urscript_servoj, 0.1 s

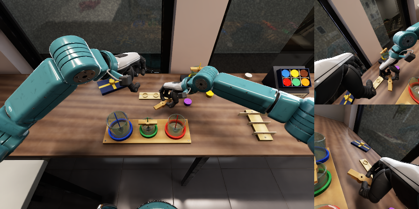R joints 67 29 -78 84 70 -44 24, 534 -36 903, -18 27 -95, 83 55 0, 5, tips 18 32 106, 18 61 108, 6 44 63. L joints 57 30 -47 124 37 -83 53, 485 51 1078, 15 -29 -94, -93 28 -23, 19, tips 17 -23 106, 17 -71 108, 6 -44 74. Torso joints 343. Base. Head 0 51. Camera 132 0 1393, 63 0 -78, 0 -100 0
servoj([1.1779, 0.5101, -1.3577, 1.4629, 1.2147, -0.7749, 0.4218]) # right
rq_move(240) # right
set_thumb([0.018, 0.032, 0.106]) # right
set_index([0.018, 0.061, 0.108]) # right
set_middle([0.006, 0.044, 0.063]) # right
servoj([0.9904, 0.5272, -0.8160, 2.1717, 0.6421, -1.4447, 0.9245]) # left
rq_move(205) # left
set_thumb([0.017, -0.023, 0.106]) # left
set_index([0.017, -0.071, 0.108]) # left
set_middle([0.006, -0.044, 0.074]) # left
set_torso([0.343])
set_base([0.000, 0.000, 0.0000])
set_head([-0.0004, 0.8915])

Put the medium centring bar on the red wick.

servoj([1.1924, 0.5160, -1.3495, 1.4798, 1.2225, -0.7969, 0.4302]) # right
rq_move(255) # right
set_thumb([0.017, 0.036, 0.104]) # right
set_index([0.019, 0.054, 0.105]) # right
set_middle([0.006, -0.043, 0.073]) # left
